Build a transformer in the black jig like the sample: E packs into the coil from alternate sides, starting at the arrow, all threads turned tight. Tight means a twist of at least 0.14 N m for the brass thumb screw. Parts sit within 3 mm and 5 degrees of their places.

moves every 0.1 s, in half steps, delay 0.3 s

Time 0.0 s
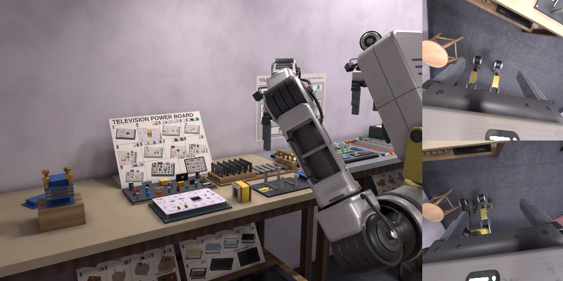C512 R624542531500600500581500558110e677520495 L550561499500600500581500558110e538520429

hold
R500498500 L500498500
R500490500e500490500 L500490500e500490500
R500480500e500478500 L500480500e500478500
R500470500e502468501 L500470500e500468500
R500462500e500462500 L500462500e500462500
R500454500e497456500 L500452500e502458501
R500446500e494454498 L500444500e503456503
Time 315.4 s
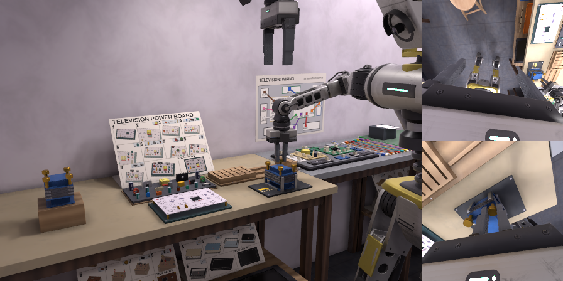C512 R569599593500600500600500506018e637523606 L538502459500600500482500598110e596462419

R498500499500622500500e504514498
R498500499502624501500
R498500499502624501500e501508498
R498500499500624500500
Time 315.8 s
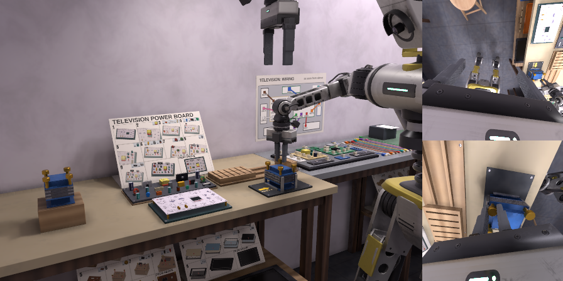C512 R569599593500600500567500426018e637525606 L538502459500600500482500598110e596462419

R498500499500624500500e501510498
R498500499500624500500
R498500499500624500500e504512498
R498500499500622500500e503516497
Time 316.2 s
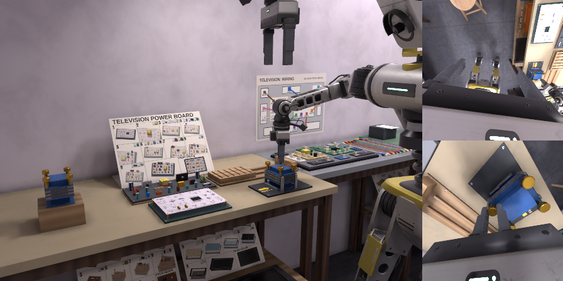C512 R569599593500600500484500401018e638527606 L538502459500600500482500598110e596462419

R497500500500622500500
R497500500500624500500e501510498
R500500500500624500500e503514497
R500500500500624500500e501518496
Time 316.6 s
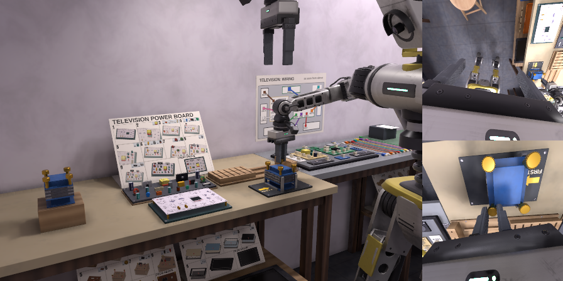C512 R569599593500600500413500451018e639529605 L538502459500600500482500598110e596462419

R500500500500624500500
R500500500500624500500e501516496
R500500500500624500500
R500500500500596500500
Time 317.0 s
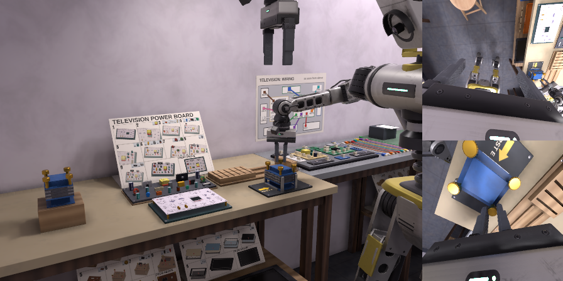C512 R569599593500600500408500538018e639532605 L538502459500600500482500598110e596462419

R500500500500548500500e497510497
R500500500500514500500
hold
hold
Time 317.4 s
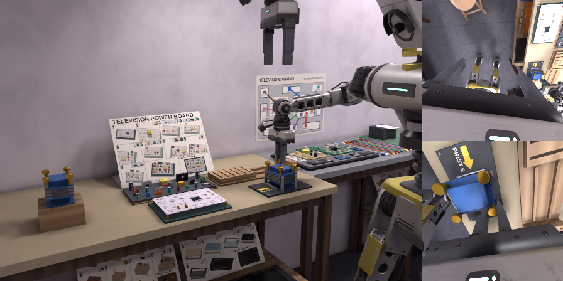C512 R569599593500600500460500592018e640535604 L538502459500600500482500598110e596462419

R500500500500500500510
hold
hold
hold
R500500500500472500500
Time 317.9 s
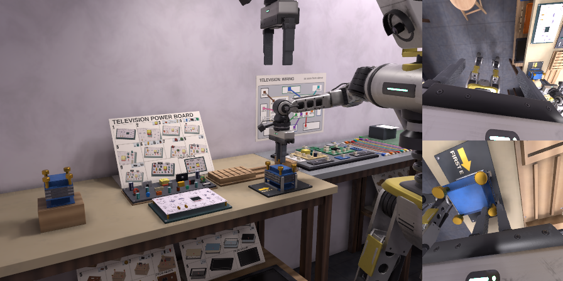C512 R569599593500600500461500592021e640535604 L538502459500600500482500598110e596462419

R500500500500426500500
R500500500500390500500e495486503
R500500500500378500500
R500500500500376500500e497488503
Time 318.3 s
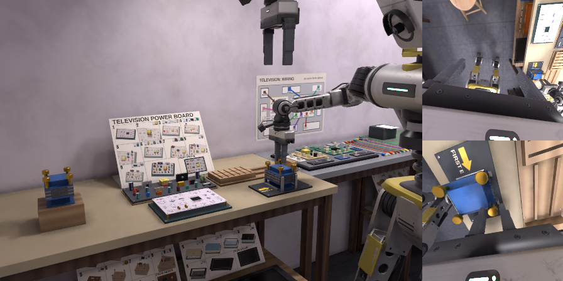C512 R569599593500600500455500589028e640535604 L538502459500600500482500598110e596462419

R500500500500376500500
R500498500500378500500e496492502
R500500500500378500500
R500500500500376500500e499492502
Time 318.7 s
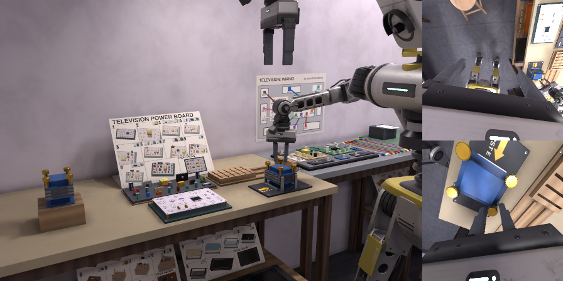C512 R569600593500600500403500526028e639532605 L538502459500600500482500598110e596462419

R500500500500376500500
R500500500500376500500e499492502
R500500500500376500500
R500500500500376500500e499492502
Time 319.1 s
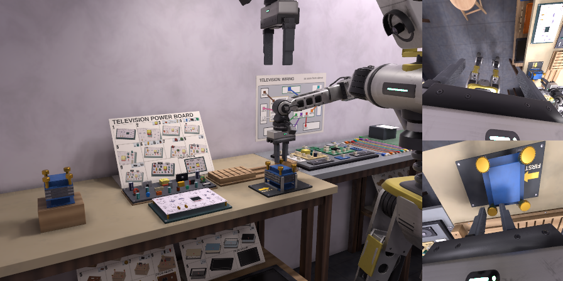C512 R569599593500600500427500432028e638529605 L538502459500600500482500598110e596462419

R500500500500378500500
R500500500500378500500e502492501
R500500500500376500500
R500500500500376500500e497494500
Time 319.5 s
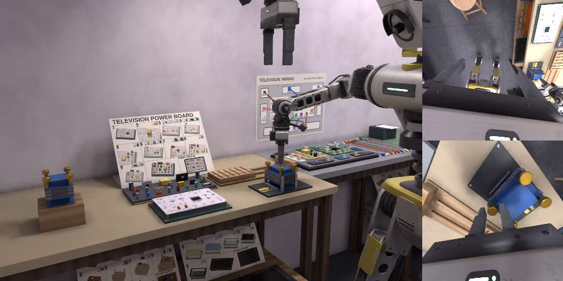C512 R569599593500600500497500400028e638527606 L538502459500600500482500598110e596462419

R500500500498376499500
R500500500498376499500e502496501
R500502500500376500500
R500500500500378500500e497496500
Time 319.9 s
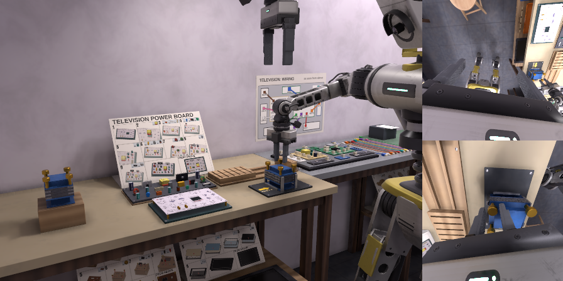C512 R569599593500600501576500435028e637525606 L538502459500600500482500598110e596462419

R500500500500378500500
R500500500500376500500e497494500
R500500500500376500500
R500500500500376500500e497496500
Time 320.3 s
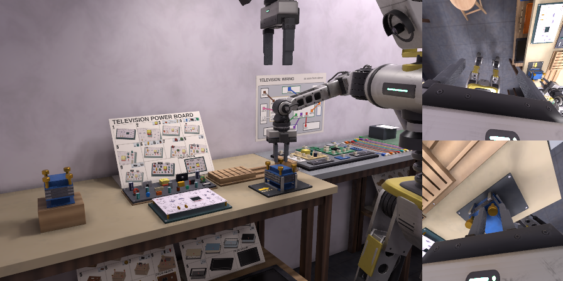C512 R569599593500600500598500519028e637524606 L538502459500600500482500598110e596462419

R500500500500376500500
R500500500500404500500
R500500500500452500500
hold
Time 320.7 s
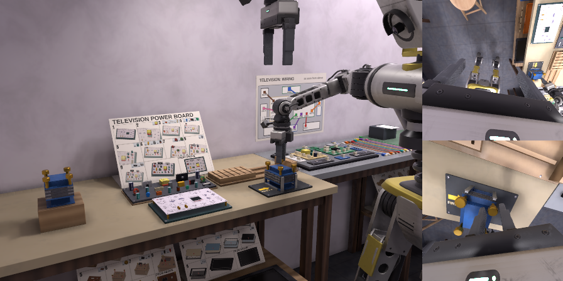C512 R569600593500600500536500593028e636522606 L538502458500600500482500598110e596462419

hold
R500500500500500500482
Re501508498
hold
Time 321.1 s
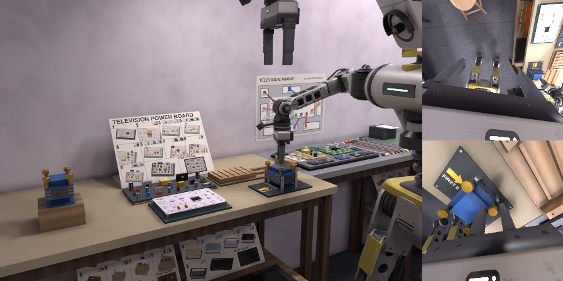C512 R569600593500600500504500600028e636521606 L538502459500600500482500598110e596462419

hold
R500500500500508500500
R500500500500550500500
R500500500500596500500e498508499
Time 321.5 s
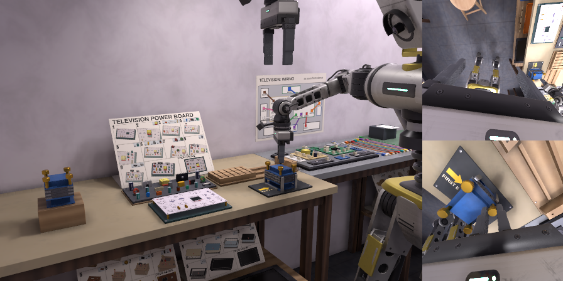C512 R569600593500600500504500600018e636522606 L538502459500600500482500598110e596462419

R498500499500618500500
R498500499500622500500
R498500499500624500500e503506500
R498500499500624500500
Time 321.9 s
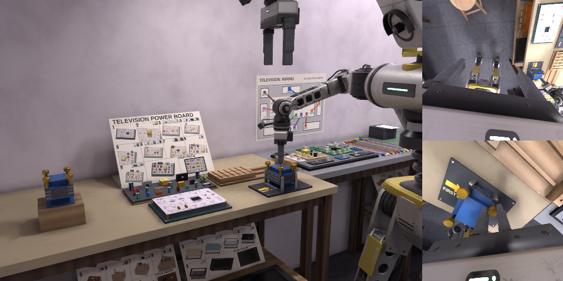C512 R569600593500600500538500593018e636522606 L538502459500600500482500598110e596462419

R498500499500624500500e506510499
R498500499500624500500
R498500499500624500500e506508499
R498500499500624500500
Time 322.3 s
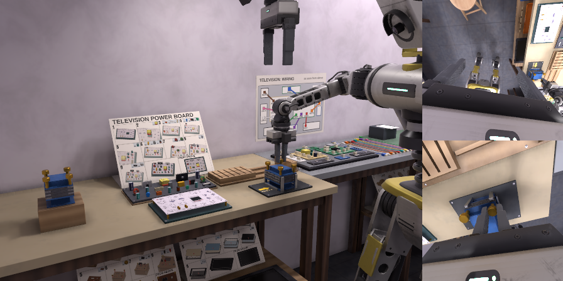C512 R569600593500600500598500518018e637524606 L538502459500600500482500598110e596462419

R498500499500624500500e504514498
R498500499500622500500
R498500499502622501500
R498500499502624501500e504510498
